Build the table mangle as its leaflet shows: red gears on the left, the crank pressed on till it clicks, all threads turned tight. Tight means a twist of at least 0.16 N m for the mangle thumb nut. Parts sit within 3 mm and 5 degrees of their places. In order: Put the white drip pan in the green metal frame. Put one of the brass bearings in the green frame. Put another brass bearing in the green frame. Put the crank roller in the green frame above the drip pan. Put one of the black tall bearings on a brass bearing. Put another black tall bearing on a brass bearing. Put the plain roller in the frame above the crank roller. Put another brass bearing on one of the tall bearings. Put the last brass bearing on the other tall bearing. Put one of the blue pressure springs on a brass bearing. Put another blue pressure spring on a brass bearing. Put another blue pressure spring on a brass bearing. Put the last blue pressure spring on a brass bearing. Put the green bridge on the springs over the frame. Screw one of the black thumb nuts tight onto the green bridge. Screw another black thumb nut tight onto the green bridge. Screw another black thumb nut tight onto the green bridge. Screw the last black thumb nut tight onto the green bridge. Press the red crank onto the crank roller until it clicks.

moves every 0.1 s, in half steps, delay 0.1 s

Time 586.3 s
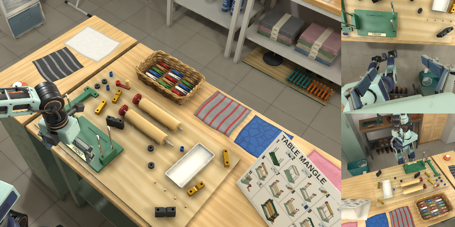C552 R426741393499600499593500463138e354643350

hold
B501498500
B504493500
B508486500
B512479500
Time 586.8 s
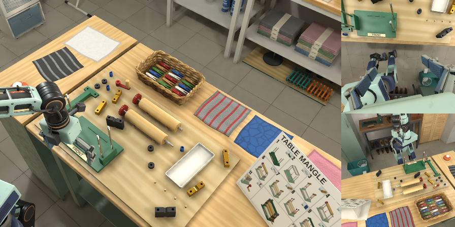C552 R428741393500600499593500463138e356643351

B515474500
B518470500
B519467501
B520466501
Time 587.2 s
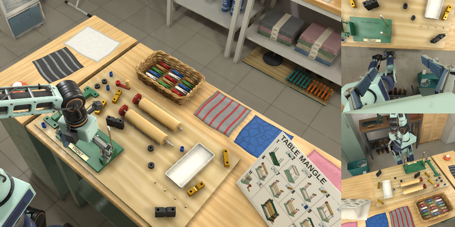C552 R442741395500600499593500463138e368643352

B519467500
B518470500
B516473500
B512478500
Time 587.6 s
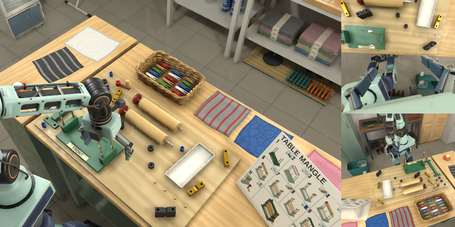C552 R460741398499600499593500463138e388643356

B509484500
B505491500
hold
hold
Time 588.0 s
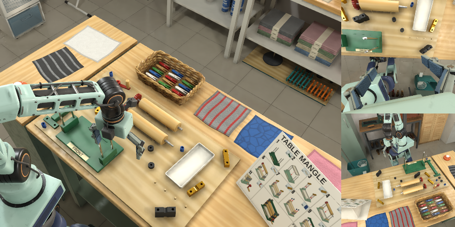C552 R465741399499600499593501463138e393643356

hold
hold
hold
hold
R504496500
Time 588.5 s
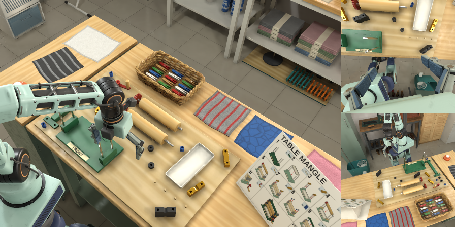C552 R465741399499600499593500463138e393643356

R512490503498502496500
R522484506496504491500e492494525
R530478509496506488500e488492539
R538472511494508487500e491492550
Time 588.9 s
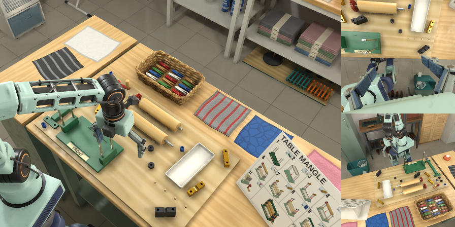C552 R468739399504600497592496462138e392642361

R547470514492508486500e496492558
R554472519490508485500e501494568
R559476526489510484500e508498577
R563484531489510484500e516504582
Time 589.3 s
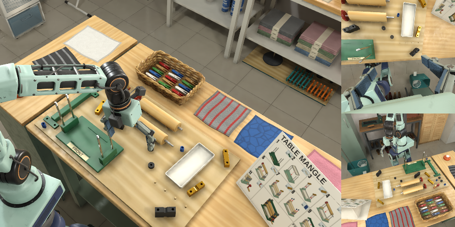C552 R477733402512599492589485457138e391641372

R568494534489508487500e528508585
R573508537490508489500e544514582
R575526538491506492500e557522576
R575544538493506496500e567530571
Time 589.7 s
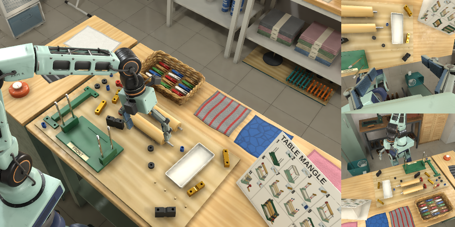C552 R492732410520596482584474453138e398643391

R574560535498506499500e578536561
R574578533501506503500e586542547
R570590528504508505500e593548532
R562598521508508507500e592552518
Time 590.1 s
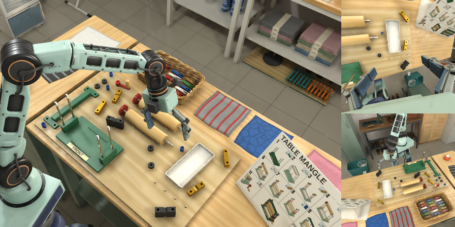C552 R508745417519596478582473449138e415651405

R556600515511510509500e590554505
R549600511514510508500e586554493
R543594507516510508500e579552482
R535588504516510508500e571550475
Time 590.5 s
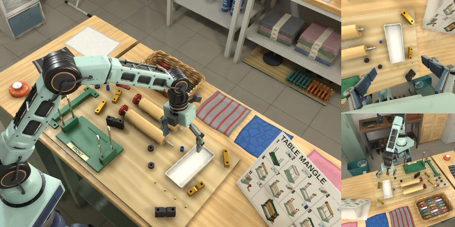C552 R521770421508599485579484440138e441667406

R531576502515510507500e560546473
R525566501515512507500e551542473
R519552500513510505500e539534474
R514538499511506502500e528524477
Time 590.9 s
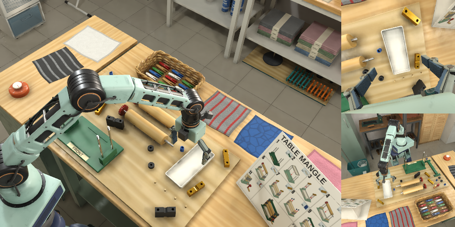C552 R527785422502600494574494433138e450675402

R509524501509504501500
R504514500
R502504501502502501500
hold
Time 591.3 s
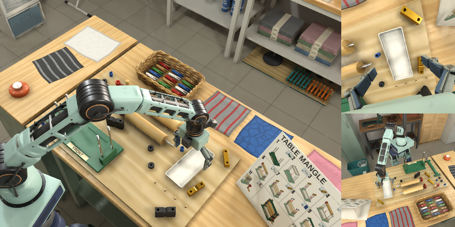C552 R529791422500600500572500430138e455679398

hold
R499500497498498499468
R499498497
hold
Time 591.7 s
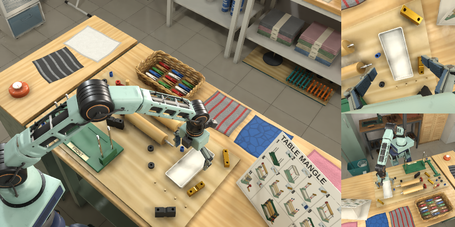C552 R529791422500600500572500430138e455679398

R500500500501500498500
hold
hold
hold
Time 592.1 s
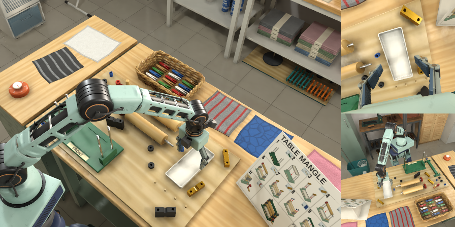C552 R529791422501600500572499431106e455678398

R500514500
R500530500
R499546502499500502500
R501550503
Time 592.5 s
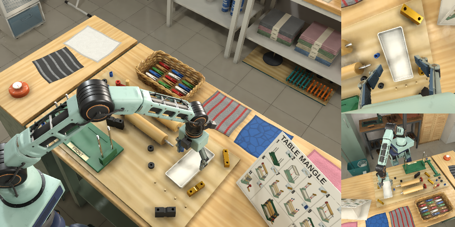C552 R529795422501600500572500431106e456681399

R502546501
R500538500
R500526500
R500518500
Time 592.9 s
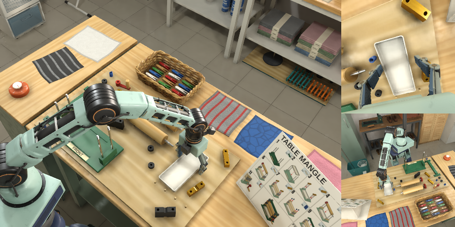C552 R529804422500600499572500431106e459685400

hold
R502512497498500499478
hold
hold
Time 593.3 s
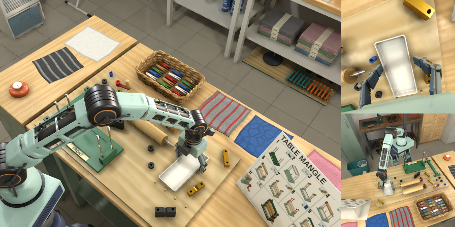C552 R529805423499600501572501431106e459686400

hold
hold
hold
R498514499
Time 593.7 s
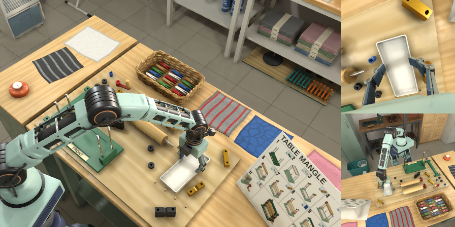C552 R529804422499600501572501431087e459686399

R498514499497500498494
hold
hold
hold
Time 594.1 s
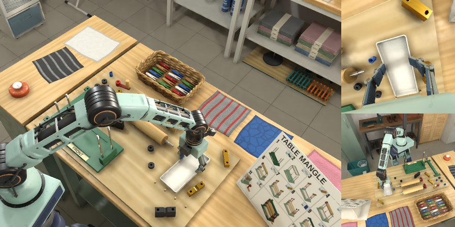C552 R529804422499600501572501431085e459686399

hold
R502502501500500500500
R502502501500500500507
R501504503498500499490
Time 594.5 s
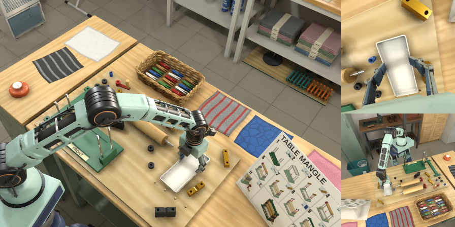C552 R530804422499600502572502431084e460686399

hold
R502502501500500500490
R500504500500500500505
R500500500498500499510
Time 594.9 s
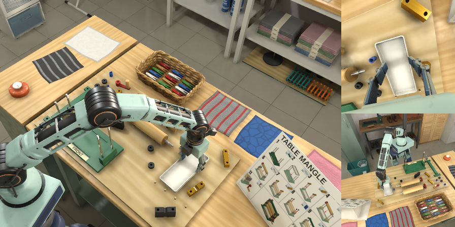C552 R530804422498600502572503431076e460686398

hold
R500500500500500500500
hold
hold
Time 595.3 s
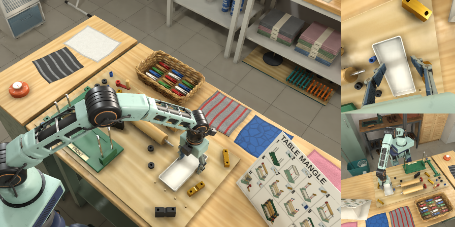C552 R530804422498600501572502431086e460686399

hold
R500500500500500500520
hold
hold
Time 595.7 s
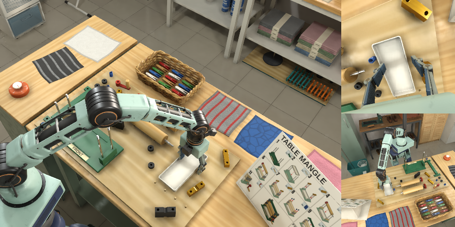C552 R530804422498600501572502431097e460686398

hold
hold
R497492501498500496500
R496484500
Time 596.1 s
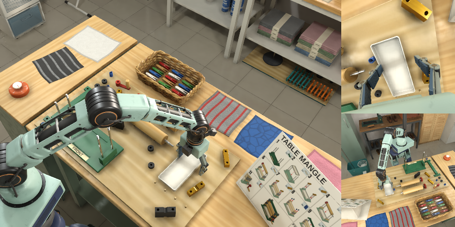C552 R530803422499600501572501431106e459685399

R495466501
R498456499
R500460500
R500472500
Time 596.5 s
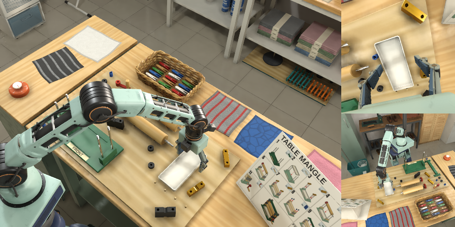C552 R529795422500600500572500431106e456681398

R500488500
hold
hold
R494488499
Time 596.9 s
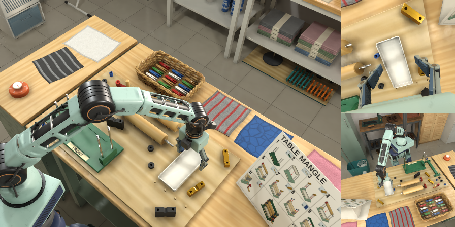C552 R529794422500600500572500431106e456680398

R488476497498498499500
R476482493498496499500
R468496488499494502500
R471506490499494502500
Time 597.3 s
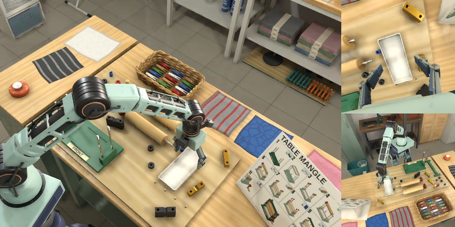C552 R524791420500600500574500433106e452675397

R481508493
R489506498500498500500
hold
hold
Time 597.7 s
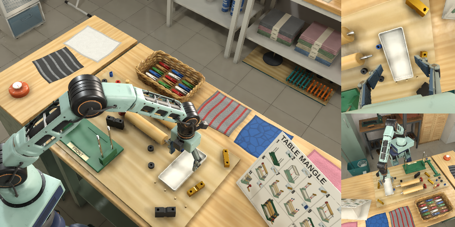C552 R522792419500600500575500434106e451673397

hold
R500514500
R498530499
R498542499
R498546499
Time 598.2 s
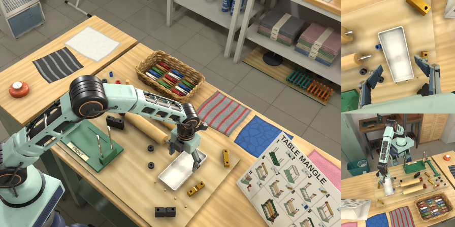C552 R521795419500600499575500434106e452675397

R500542500
R500534500
R500526500
R500516500
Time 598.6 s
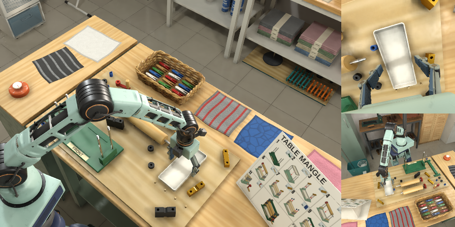C552 R521804419500600499575500434106e455679398

R500508500
hold
hold
R500500500500500500480
hold
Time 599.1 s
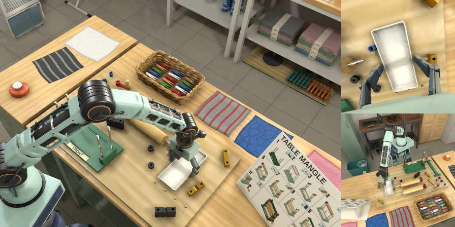C552 R521806419500600499575500434106e456680399

hold
hold
hold
hold
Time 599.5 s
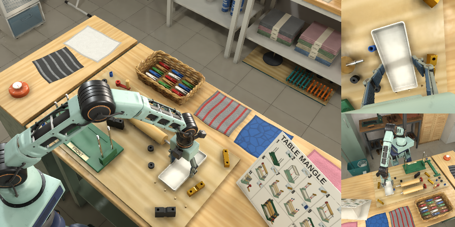C552 R521806419500600499575500434090e456680399

R500500500500500500494
hold
hold
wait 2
R500480500
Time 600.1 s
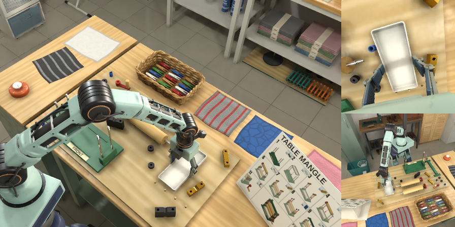C552 R521806419500600499575500434089e456680398

R500458500
R495428501500502500500
R487408506500506500500
R476400513500512500500
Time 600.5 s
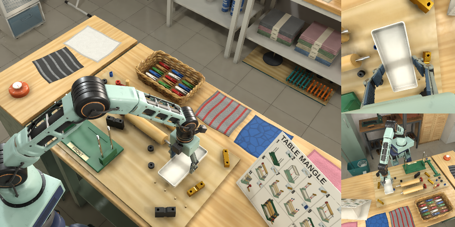C552 R520792420500600500574499433089e450672397

R464402521501518503500
R452408525501524503500
R445414530500528500500
R437420535500534500500
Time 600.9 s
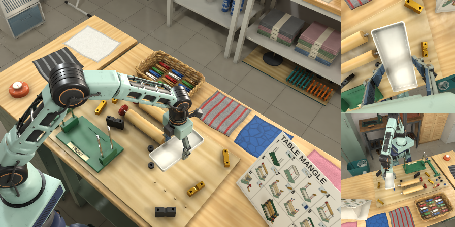C552 R512774424500600500563500423089e440663397

R431426538501536503500
R427434540501538503500
R423440543502540501500
R419448545502542501500
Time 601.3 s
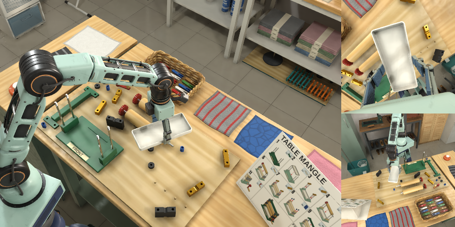C552 R495756434500600500535500406089e421651398

R416454547501544503500
R414462551501546503500
R411472551499548502500
R408482552502550501500
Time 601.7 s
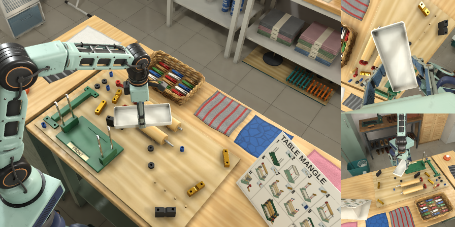C552 R478749443500600500506500400089e411647397

R408492552502548501500
R409506550502548501500
R411520551502548501500
R415540549501546503500
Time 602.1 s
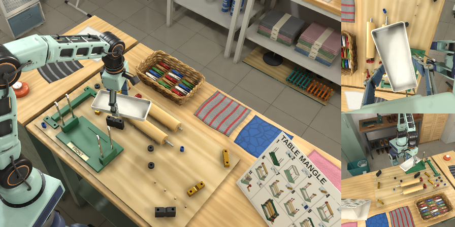C552 R458748454501600500469500405089e401644395

R424556545501540503500
R438572537502534501500
R448586529502528501500
R464590521502520501500
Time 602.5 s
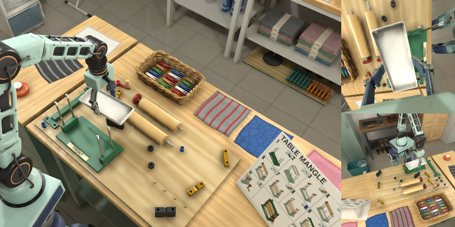C552 R441764463500600499441500419089e400646402

R477588514502512501500
R488574509502506501500
R493558503502504501500
R497542501
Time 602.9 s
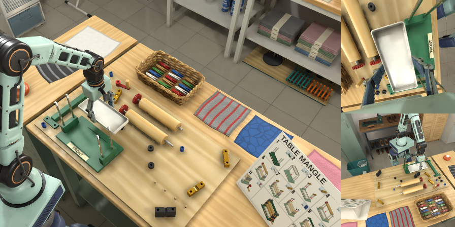C552 R438780465499600500436499423089e402649410

R498528499
R500512500
R500502500
hold
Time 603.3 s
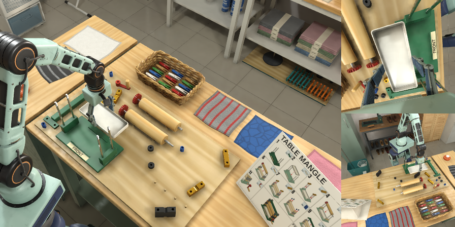C552 R437785465499600500436500423089e404651413

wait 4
R491504488
R479508473
R469512463
R463514457
